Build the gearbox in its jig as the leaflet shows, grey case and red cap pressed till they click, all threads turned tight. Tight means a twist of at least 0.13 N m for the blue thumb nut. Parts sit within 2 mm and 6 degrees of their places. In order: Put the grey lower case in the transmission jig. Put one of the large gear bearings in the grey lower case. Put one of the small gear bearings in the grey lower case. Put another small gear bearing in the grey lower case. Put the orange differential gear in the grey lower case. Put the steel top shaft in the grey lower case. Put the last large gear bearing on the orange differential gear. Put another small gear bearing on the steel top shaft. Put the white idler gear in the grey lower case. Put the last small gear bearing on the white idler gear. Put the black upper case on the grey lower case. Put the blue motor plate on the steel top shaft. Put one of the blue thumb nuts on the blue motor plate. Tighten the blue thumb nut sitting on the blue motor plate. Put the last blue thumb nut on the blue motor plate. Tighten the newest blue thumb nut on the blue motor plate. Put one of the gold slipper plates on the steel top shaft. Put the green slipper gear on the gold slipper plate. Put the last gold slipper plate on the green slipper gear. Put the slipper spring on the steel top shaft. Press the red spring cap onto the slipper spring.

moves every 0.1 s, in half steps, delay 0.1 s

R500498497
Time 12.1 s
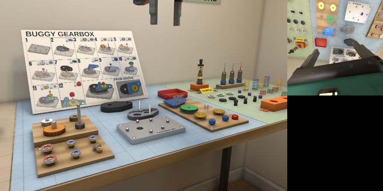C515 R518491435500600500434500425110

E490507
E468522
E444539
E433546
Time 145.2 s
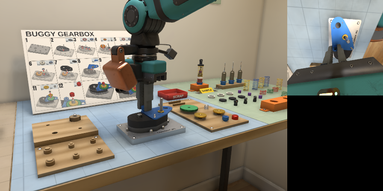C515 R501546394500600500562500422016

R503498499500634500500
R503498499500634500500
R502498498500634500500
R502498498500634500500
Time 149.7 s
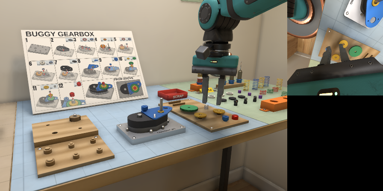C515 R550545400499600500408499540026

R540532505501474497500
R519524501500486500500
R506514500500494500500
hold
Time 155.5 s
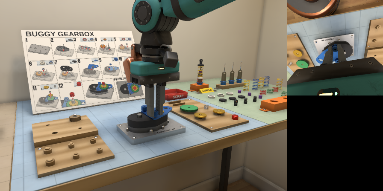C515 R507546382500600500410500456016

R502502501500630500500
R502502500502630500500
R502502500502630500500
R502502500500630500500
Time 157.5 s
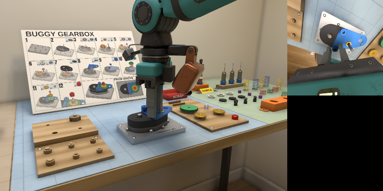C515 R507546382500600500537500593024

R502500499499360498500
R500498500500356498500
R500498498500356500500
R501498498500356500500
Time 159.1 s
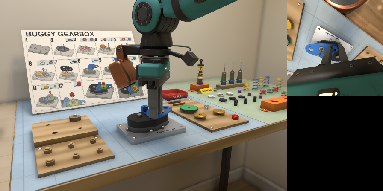C515 R507546382500600500478500402023

R502498500500356500500
R502498500500356500500
R500498500500356500500
R500498500500356500500
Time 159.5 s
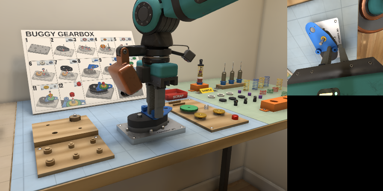C515 R508546382500600500558500418023

R501498498498356499500
R502498499499356498500
R502498499499356498500
R500498500500356500500
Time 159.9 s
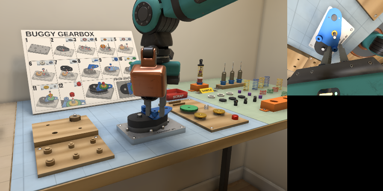C515 R507546382500600500599500488023

R500498498500370500500
R500498498500448500500
R501498498500538500477
R503498499500606500500
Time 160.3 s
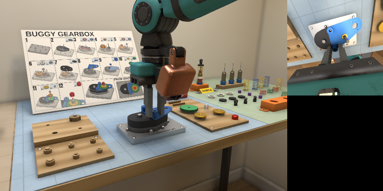C515 R507546382500600500590500544023

R503498499500634500500
R502498498500642500500
R502498500500644500500
R502498500500646500500
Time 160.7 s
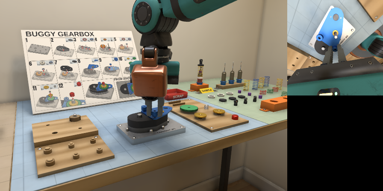C515 R507546382500600500596500472016

R504498498500646500500
R504498499500646500500
R503498500500644500500
R503498499501644498500
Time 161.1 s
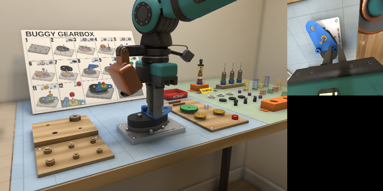C515 R507546382500600500543500410016

R503498499501644498500
R504498499500646500500
R504498498500646500500
R504498499502644499500
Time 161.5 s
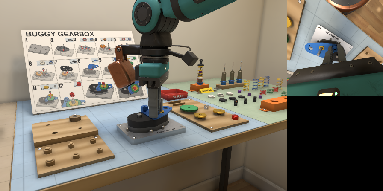C515 R507546382500600500462500408015

R504498498502644499500
R503498497500644500500
R504498498500646500500
R504498497500644500500
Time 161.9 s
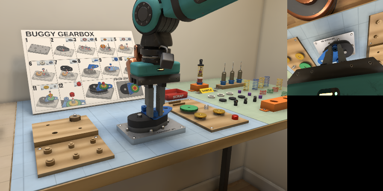C515 R507546382499600500406500466015

R502498499500644498500
R502498498500644498500
R504498497500646500500
R504498498500644500500
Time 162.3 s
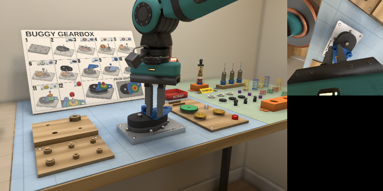C515 R507547382500600500412500547015

R503498498500644500500
R503498497500644500500
R501498498500644500500
R503498499500644500500
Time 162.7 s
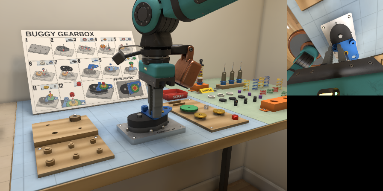C515 R507547382500600500476500597015

R502498498500636500500
R502496498500598500500
R502496499500554500500
hold
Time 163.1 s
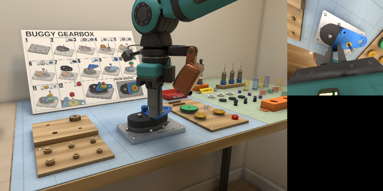C515 R507547382500600500545500590015

hold
hold
hold
R502496499500454500510
R502496499500406500507
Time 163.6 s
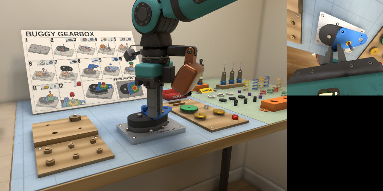C515 R507547382500600500549500587015

R502498499500372500500
R502500499500360500500
R502500498500356500500
R502498498500356500500
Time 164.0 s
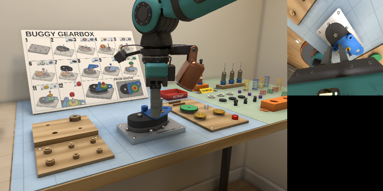C515 R507546382500600500490500599022

R501498498500356500500
R501498498500356500500
R501498499500356500500
R502498499500356500500
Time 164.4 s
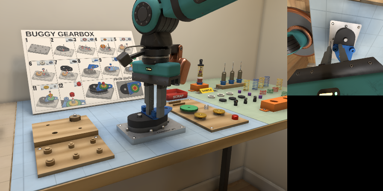C515 R507546382500600500419500559022

R502498499500356500500
R502498500500356500500
R502498498500356500500
R500498498500356502500
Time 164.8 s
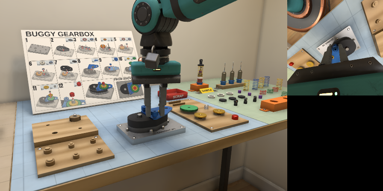C515 R507546382501600500402501480022

R501498498499356502500
R501498498500356500500
R501498499500356500500
R502498499500356500500
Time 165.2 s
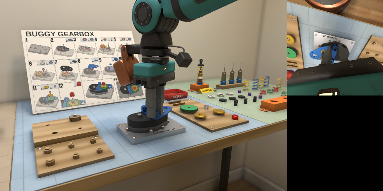C515 R507546382500600500449500414022

R502498499500356500500
R502498500500356500500
R502498500498356500500
R500498500498356499500
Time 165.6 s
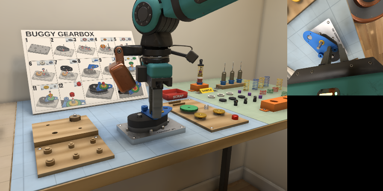C515 R507546382500600501530501405022

R500498500498356499500
R501498498500356500500
R502498499500356500500
R502498499500356500500
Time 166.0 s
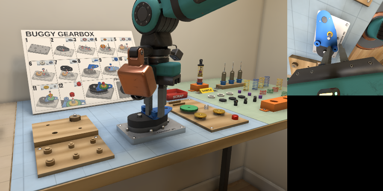C515 R507546382500600500591500458022

R502498500500356500500
R502498498500370500500
R500498498500448500500
R501498498500538500477
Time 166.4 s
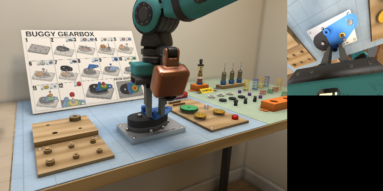C515 R507546382500600500592500538022

R501498498500606500500
R501498498500634500500
R502498500500642500500
R502498500500644500500
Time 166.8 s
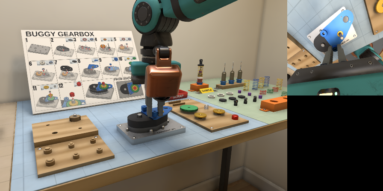C515 R507546382500600500600500502016

R504498499500646500500
R504498498500646500500
R504498499500646500500
R503498500500644500500
